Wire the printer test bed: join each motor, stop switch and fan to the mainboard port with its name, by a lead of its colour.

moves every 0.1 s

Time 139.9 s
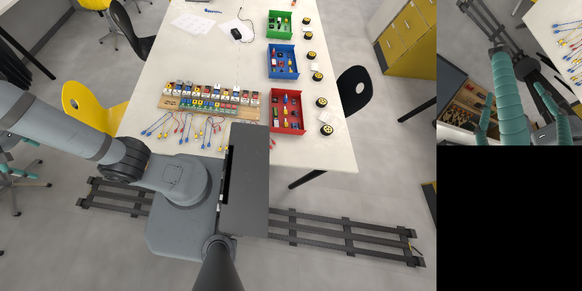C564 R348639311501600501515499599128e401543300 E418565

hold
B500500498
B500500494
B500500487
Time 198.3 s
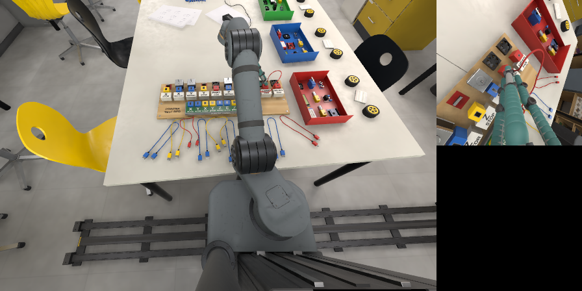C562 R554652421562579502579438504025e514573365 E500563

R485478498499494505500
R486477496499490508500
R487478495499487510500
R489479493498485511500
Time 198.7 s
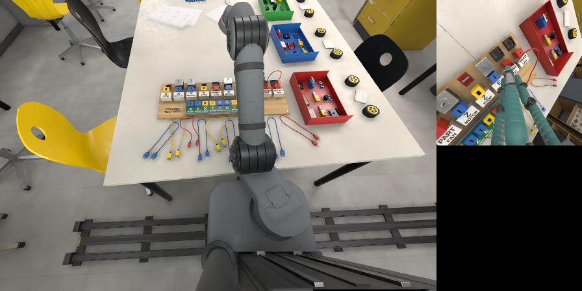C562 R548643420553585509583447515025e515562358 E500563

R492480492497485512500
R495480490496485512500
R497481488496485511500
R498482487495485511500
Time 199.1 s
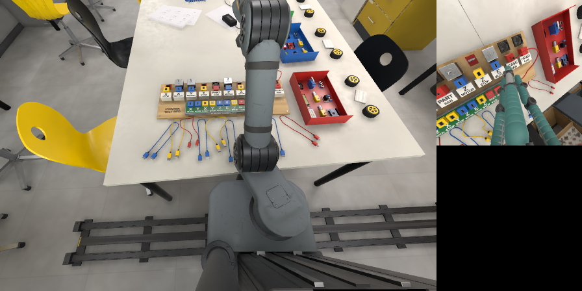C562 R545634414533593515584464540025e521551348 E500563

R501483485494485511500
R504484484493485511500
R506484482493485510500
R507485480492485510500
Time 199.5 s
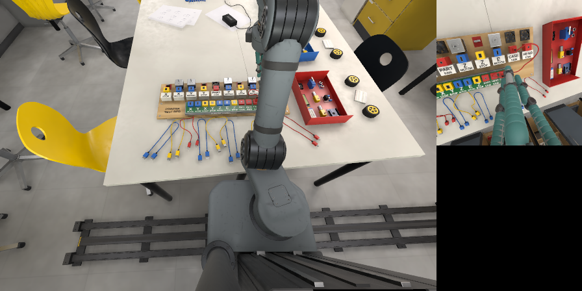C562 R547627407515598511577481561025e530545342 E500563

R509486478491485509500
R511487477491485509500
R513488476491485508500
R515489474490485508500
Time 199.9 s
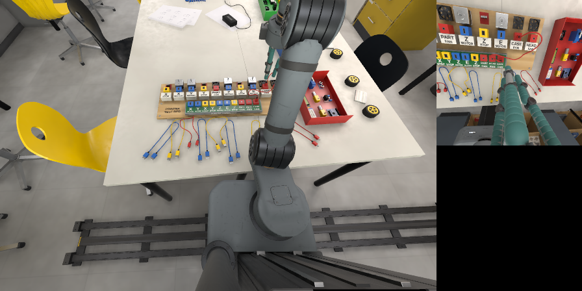C562 R550622398502600502564497576025e539543339 E500563

R517490472489485507500
R518491472489485506500
R517492475491487505500
R513495482493491504500
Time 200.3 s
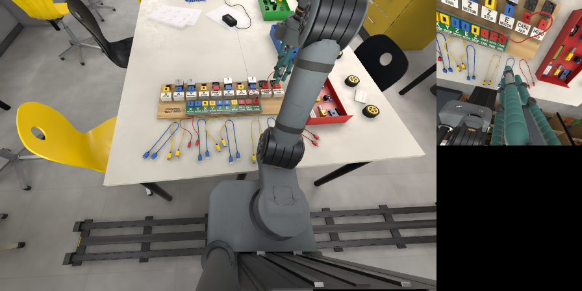C562 R558617386493599487545515588025e548543339 E500563

R508498489495495502500
hold
R500500499
hold
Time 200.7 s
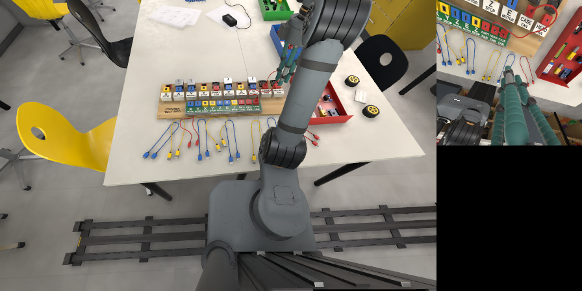C562 R559617384492598484542518589025e550544339 E500563

hold
B500497500
B501486500
B501471500
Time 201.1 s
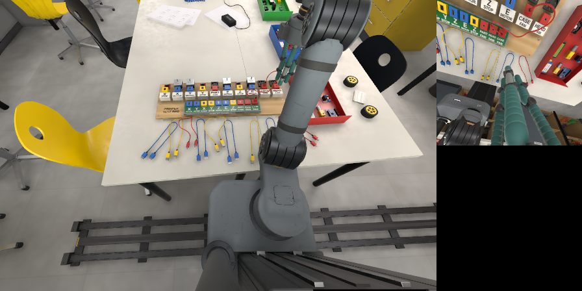C562 R560617384493598484542518589025e550544340 E500563

B502457499
R504500499 B503448499
B502444499
B502446499
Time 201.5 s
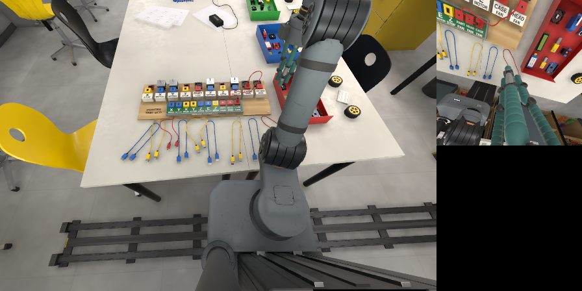C562 R559617384492598483542518589025e547544339 E500563

B503453499
B502465500
B500481500
hold
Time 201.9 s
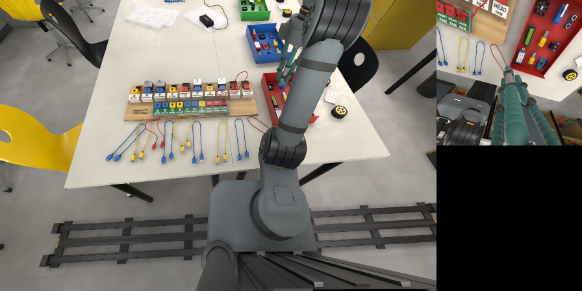C562 R559617384492598483542519589025e549544340 E500563

hold
hold
hold
hold
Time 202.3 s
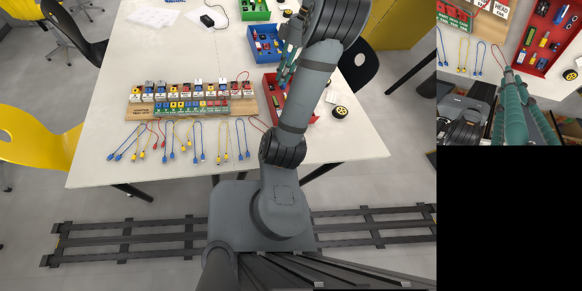C562 R559617384492598483542518589025e550544340 E500563

hold
hold
R500500498498498501500
R501501494496495502500
R501503490494491502500
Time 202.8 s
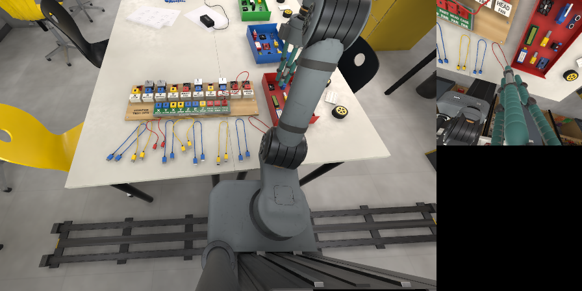C562 R559617383492598481540520589025e551544341 E500563

R501505487491487503500
R501507484489485503500
R501511482488485503500
R500514481488485502500
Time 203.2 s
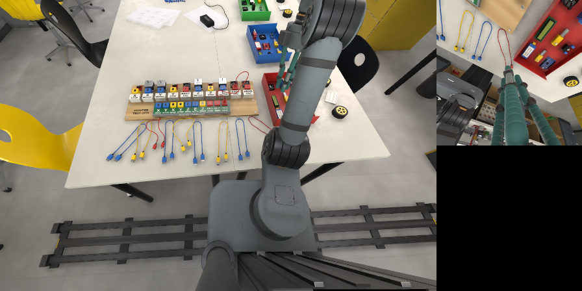C562 R560620376493593465519536591025e552547345 E500563

R500516480488485501500
R500518480488485501500
R500520481488484500500
R499522481488484499500
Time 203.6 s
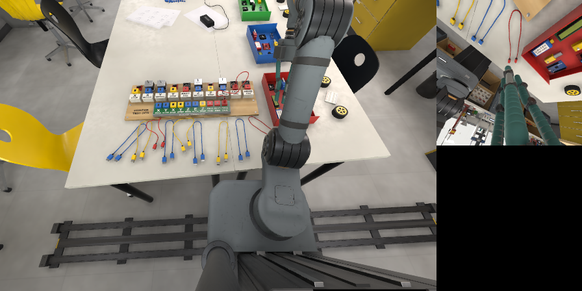C562 R560628368502585448498552585025e550551350 E500563

R498524481488485499500
R499526481488485498500
R500527482488485497500
R499528483489485496500
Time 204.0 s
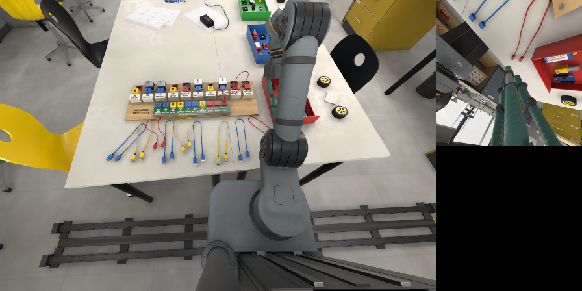C562 R559637361515576436483565574025e544556357 E500563

R500529485489484496500
R500530486489484495500
R501530487490485495500
R501528489491486495500
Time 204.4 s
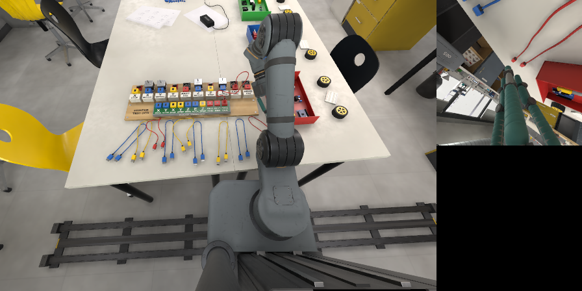C562 R560652354538560430472580553025e535565365 E500563

R501526491492486495500
R501520495494489496500
R501513497496493497500
R501506499
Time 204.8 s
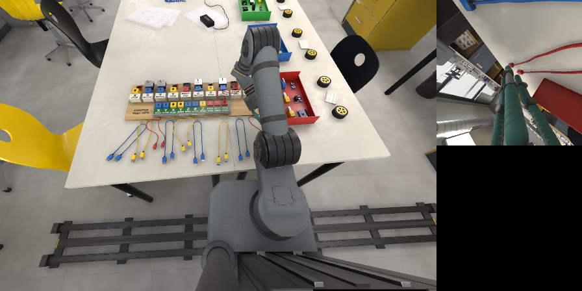C562 R560660351553550431470587539025e527575370 E500563

hold
hold
hold
R505501493500499500500
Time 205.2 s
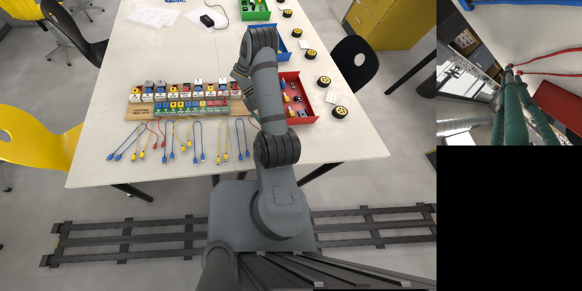C562 R560661351553550431469587539025e526575370 E500563

R511502486500498500500
R514505483500498500500
R513509485500498500500
R509511490
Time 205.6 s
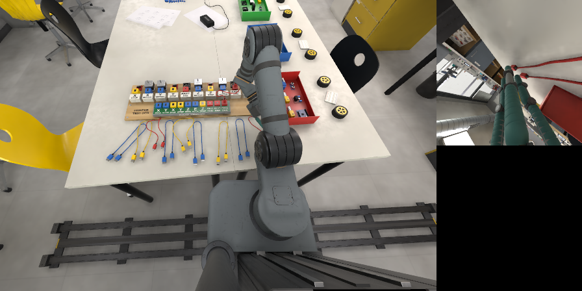C562 R565663345555550433468587538025e528574369 E500563

R505510495
R502508498
R500506500501500500475
R499504501
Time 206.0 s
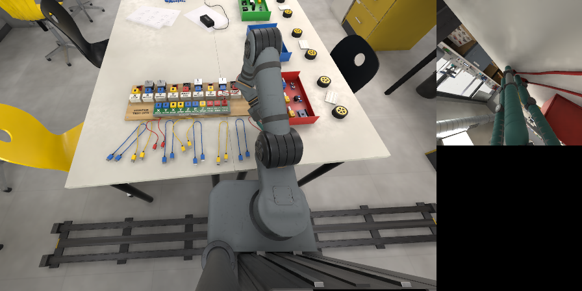C562 R567667343556550433469587538023e529576370 E500563

R499504500
R499503500
R499503500
hold
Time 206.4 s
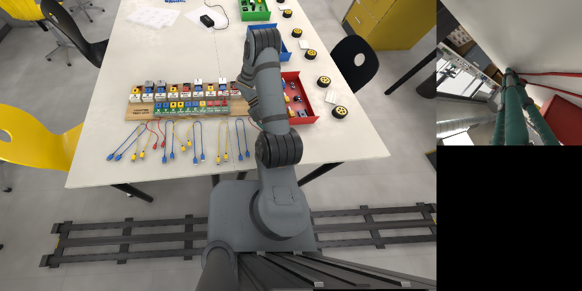C562 R567667344556550434469587539015e529576371 E500563

hold
hold
hold
R499503500500500501500
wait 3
R499499500
R499495500501501502500
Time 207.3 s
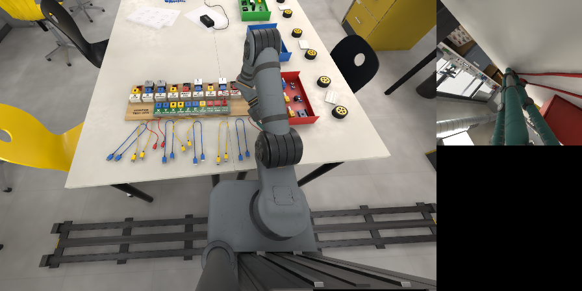C562 R567667343556550434468587538015e529576371 E500563

R500488500502503502500
R500482501504507503500
R498480502506511504500
R497481503507514505500
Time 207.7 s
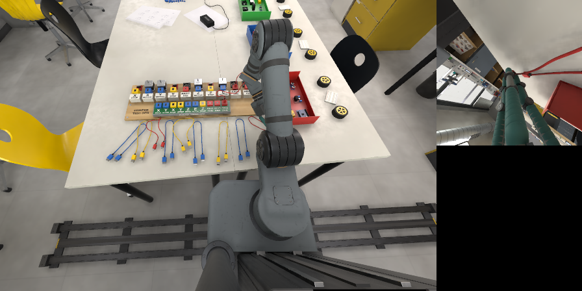C562 R566661344549555433468583545015e534567366 E500563

R494482503508516505500
R491483503509516505500
R487484503510516505500
R484484503510516504500
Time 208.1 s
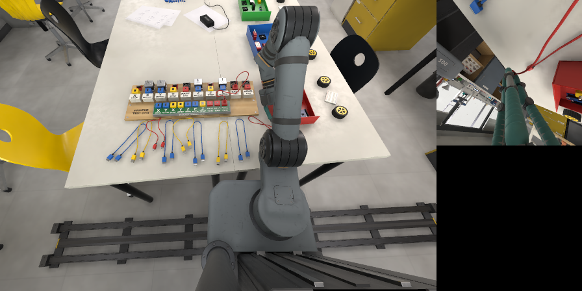C562 R563654345529567432474574562015e542557358 E500563

R482485504510516503500
R480486505510516503500
R478487505510516502500
R476488505510516502500
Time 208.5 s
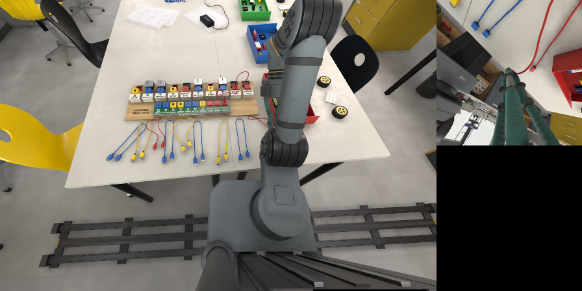C562 R554647347508580441490560579015e545548348 E500563

R474489505510516501500
R472490506510516500500
R471490507510516500500
R470491508511516499500
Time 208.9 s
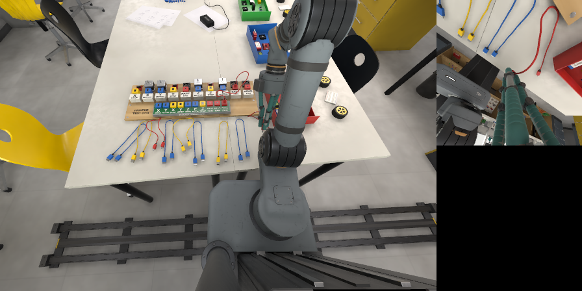C562 R542642349495588453510547588015e543542337 E500563

R469492508511516498500
R468493508510516498500
R469494509510516498500
R469495510510516497500e480493476
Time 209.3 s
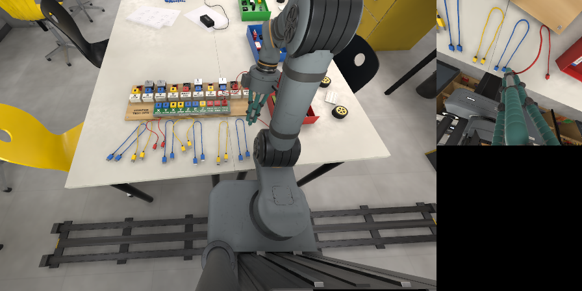C562 R529639353490595470533532589015e537538326 E500563

R469495511510516496500
R468496512510516495500
R469498513510515494500
R471499513509515494500
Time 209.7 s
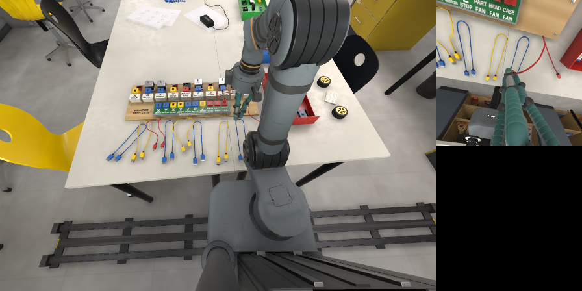C562 R515638358492599487555515582015e527536318 E500563

R472499514509516494500
R473500515508516494500
R474501516508516493500
R475503518508516492500
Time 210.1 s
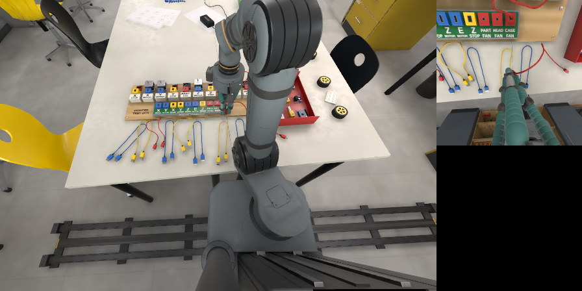C562 R504638365501600500573500568015e517536316 E500563

R477504518507516491500
R480505519507516491500
R483506520506516491500
R486507521506516491500
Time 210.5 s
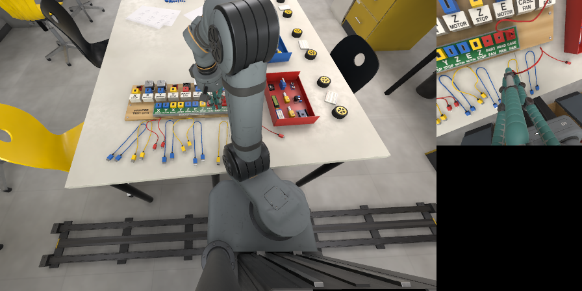C562 R495640373516599507586483548015e504539321 E500563

R489508523505516490500
R492509524505515490500
R495510525504515490500
R498511525503515490500
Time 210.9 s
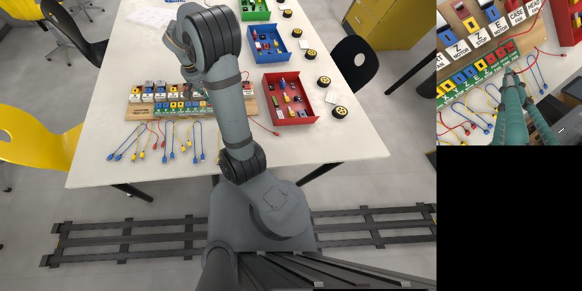C562 R492644384532594507591467525015e493548332 E500563

R502511525503514490500
R504511525503513490500
R505509519502510493500
R504506512501507496500
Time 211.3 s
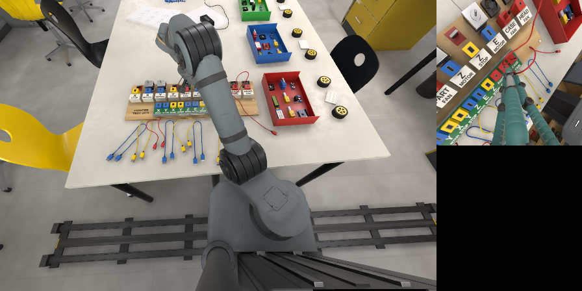C562 R493648393545589503589455507015e486560345 E500563

R502502506501503498500
hold
hold
hold
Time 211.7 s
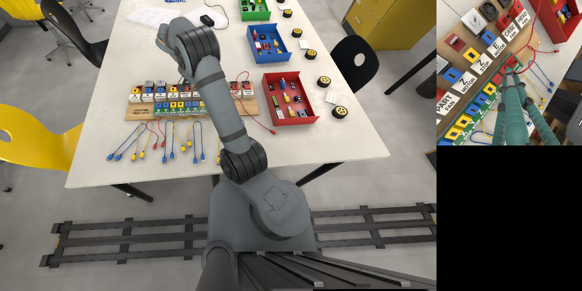C562 R493649395548588502588452503015e485563346 E500563

hold
hold
hold
hold
